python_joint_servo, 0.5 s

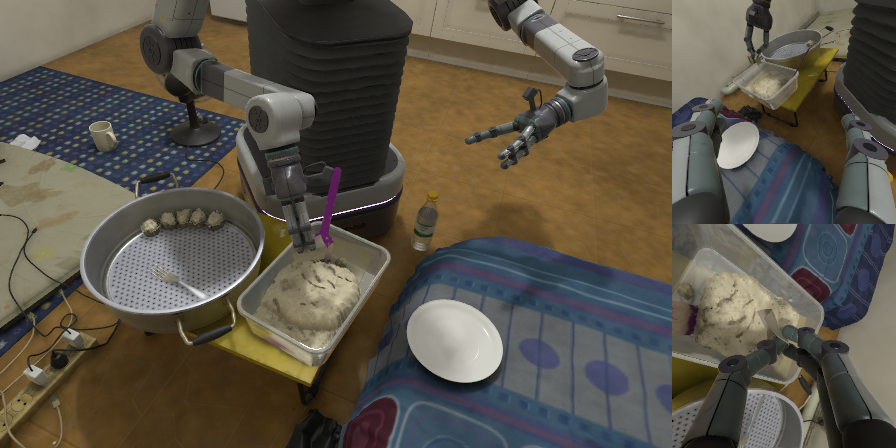R joints 6 23 -22 124 -3 -63 50, 554 -240 424, 53 6 -85, 82 -30 49, 0, tips 0 -6 147, 12 6 148, -12 5 148. L joints 14 43 -3 115 105 -77 -11, 491 201 502, -7 -91 -41, -94 20 -29, 126, tips 0 75 145, 12 -74 147, -12 -74 147. Torso joints 17. Camera 1085 -425 994, -67 31 -68, 38 92 5
right.servo_j([0.099, 0.407, -0.376, 2.161, -0.048, -1.100, 0.866])
right.gripper.move(0.000)
right.move_thumb(0.000, -0.006, 0.147)
right.move_index(0.012, 0.006, 0.148)
right.move_middle(-0.012, 0.005, 0.148)
left.servo_j([0.244, 0.754, -0.056, 2.006, 1.826, -1.342, -0.193])
left.gripper.move(0.126)
left.move_thumb(0.000, 0.075, 0.145)
left.move_index(0.012, -0.074, 0.147)
left.move_middle(-0.012, -0.074, 0.147)
torso.move(0.017)

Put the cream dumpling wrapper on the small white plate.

right.servo_j([0.337, 0.299, -0.572, 1.945, -0.142, -0.995, 0.768])
right.move_thumb(0.000, 0.001, 0.144)
right.move_index(0.012, 0.000, 0.145)
right.move_middle(-0.012, -0.001, 0.145)
left.servo_j([0.244, 0.754, -0.056, 2.006, 1.826, -1.342, -0.194])
